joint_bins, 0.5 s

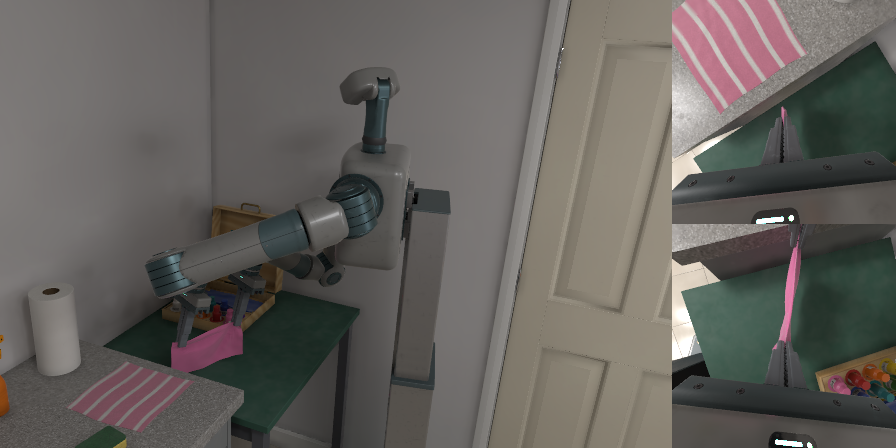R joints 15 12 -42 122 21 -108 -2, 445 -34 158, 18 18 -97, 80 -60 4, 2. L joints 71 25 -104 104 -124 83 -40, 559 124 158, 18 17 -97, 80 -59 4, 2. Torso joints 940. Base. Camera -77 1501 1073, 14 -93 -34, -98 -17 6

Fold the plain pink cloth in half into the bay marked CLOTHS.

141 110 134 113 102 127 155 6 142 117 128 92 128 103 65 6 128 128 128 128
